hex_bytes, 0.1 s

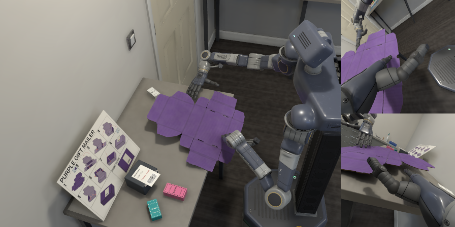R 39 1532 1523, -1 91 -42, -52 -36 -77, 95, tips 118 38 43, 27 144 97, 4 153 102, -17 144 98, -39 123 85. L 176 1517 1094, -5 99 -11, -3 -11 -99, 96, tips 118 -38 43, 27 -145 95, 5 -154 101, -18 -144 98, -38 -123 85. Base. Camera 2377, -7 74 67, 100 9 0

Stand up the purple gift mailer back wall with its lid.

81A89D84A80680C7E70298008008008008008008008008008008008008008008007F980480080080080001C8008008008008008007EC80E80D80B7F67EF800800800800800800
